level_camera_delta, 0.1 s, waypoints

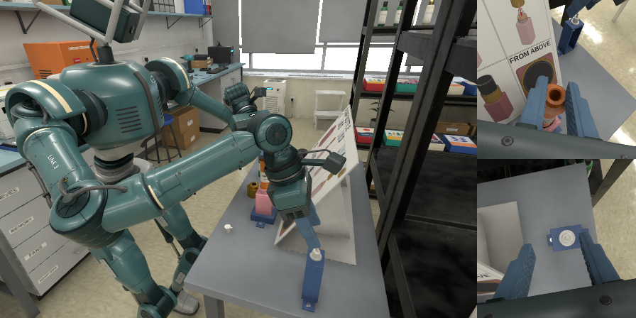R 131 342 365, 41 90 -12, -28 -1 -96, 50. L 63 293 598, 35 55 -76, -91 1 -41, 21. Base. Camera 499, -1 46 89, 100 3 0

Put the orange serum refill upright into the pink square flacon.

R500500500501499499500 L501559500500500500480 B500500500
